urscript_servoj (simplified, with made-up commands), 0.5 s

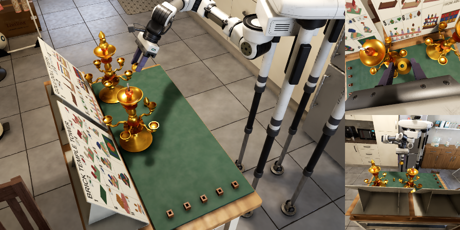R joints 52 101 -69 119 -94 79 46, 736 117 331, 49 23 -84, 42 -91 0, 43. Torso joints 671. Base. Camera 577 1128 1058, 1 -71 -71, -100 -1 -1
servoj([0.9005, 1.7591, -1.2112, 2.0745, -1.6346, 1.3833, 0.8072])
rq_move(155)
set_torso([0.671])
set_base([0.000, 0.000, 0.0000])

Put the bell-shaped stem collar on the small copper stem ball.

servoj([0.6104, 1.8838, -1.2379, 1.8658, -1.6116, 1.4143, 0.8911])
rq_move(178)
set_base([0.000, 0.000, -0.0001])
